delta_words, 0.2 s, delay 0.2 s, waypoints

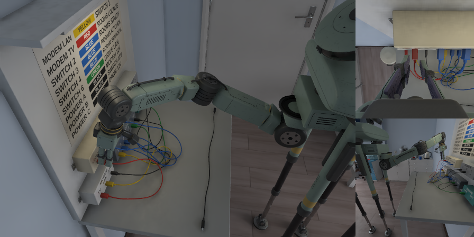R -231 656 544, -27 96 5, 17 0 99, 24. Base. Camera 894, 0 67 75, 100 0 0

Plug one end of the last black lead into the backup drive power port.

R right 61 up 25 away 13 cw 7 B500500500
